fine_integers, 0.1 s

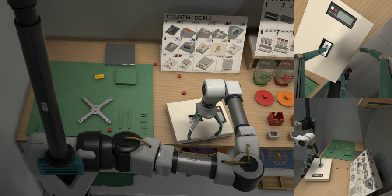R 323 -537 843, -2 -1 -100, -98 -19 2, 128, tips 0 -71 199, 61 36 199, -61 36 199. Base. Camera -463 -222 2161, 59 -5 -81, -2 -100 5
32250,-53720,84307,24054,-19914,-164,12824,0,-7053,19902,6105,3582,19919,-6052,3566,19926,0,0,0

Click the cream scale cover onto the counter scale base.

33334,-53779,84311,24054,-19913,-168,12776,0,-7029,19905,6077,3552,19923,-6042,3551,19923,-3,-12,0
